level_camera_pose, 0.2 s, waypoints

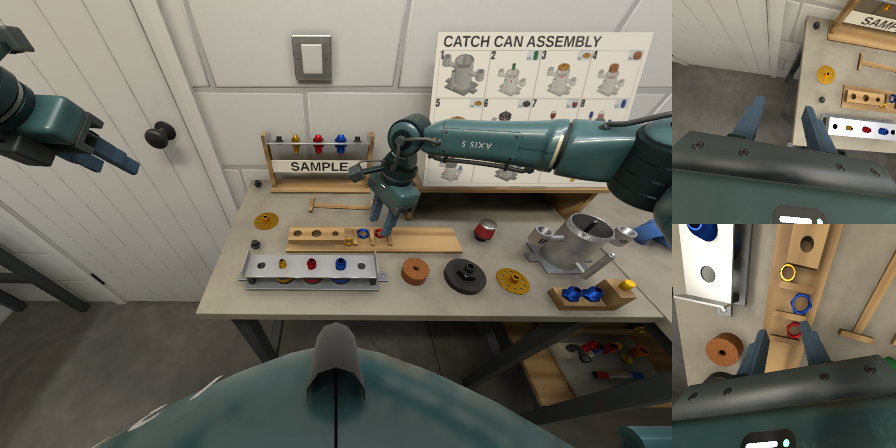R 102 405 397, -13 99 -6, -41 0 91, 41. L -347 209 332, 4 87 49, 100 1 -10, 50. Base. Head 0 46. Camera 471, 0 72 70, 100 0 0
R525601349487599494459500591041 L413552333504587549600501490050 B500500500 E500500

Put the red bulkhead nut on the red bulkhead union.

R527603352495600499477500597041
